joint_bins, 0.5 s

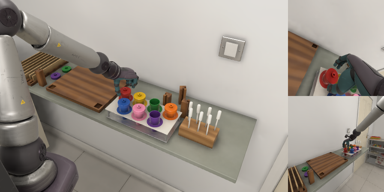R joints -15 22 -36 116 13 4 7, 533 -151 106, 10 -4 -99, 84 -53 11, 59, tips 15 5 124, 24 79 126, 6 78 126, -10 42 56, -22 42 51. Torso joints 697. Base. Camera -289 -422 762, 76 18 -63, 23 -97 -1

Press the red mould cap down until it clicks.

132 137 126 107 128 137 127 182 128 134 128 128 128 128 128 128 128 128 128 132 128 126 131 128 128 128 128
